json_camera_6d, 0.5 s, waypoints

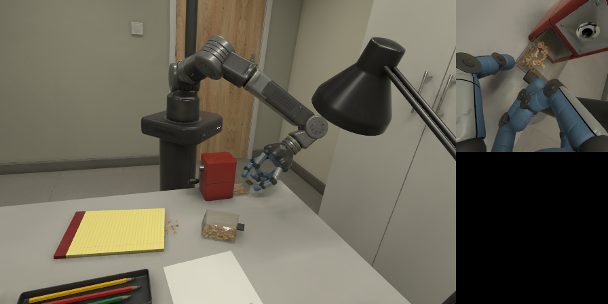R 72 88 841, -75 66 -1, -35 -38 86, 69, tips 0 -40 145, -20 0 94, 0 45 146, 12 0 125. Camera 427, 9 -92 -38
{"arm": {"position": [0.072, 0.088, 0.841], "rotation": [-0.558, -0.649, -0.517, -0.346, -0.384, 0.856], "gripper": 0.069, "thumb": [0.000, -0.040, 0.145], "index": [-0.020, 0.000, 0.094], "middle": [0.000, 0.045, 0.146], "ring": [0.012, 0.000, 0.125]}}

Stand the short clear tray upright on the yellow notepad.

{"arm": {"position": [0.062, 0.076, 0.830], "rotation": [-0.738, -0.459, -0.495, -0.338, -0.383, 0.860], "gripper": 0.073, "thumb": [0.000, -0.045, 0.146], "index": [-0.021, 0.000, 0.094], "middle": [0.000, 0.045, 0.146], "ring": [0.014, 0.000, 0.123]}}
